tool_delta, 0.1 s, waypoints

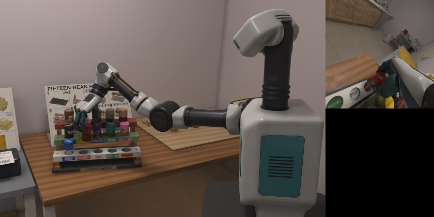R -282 437 1163, -8 100 -1, -57 -6 -82, 30, tips 15 23 124, 24 68 125, 6 69 125, -10 43 56, -22 42 51. Base. Camera 612, 1 28 96, 100 -4 0

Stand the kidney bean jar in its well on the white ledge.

R498501500499499500485t501517496i499491498m500493497r501499500l501499501 B522491500
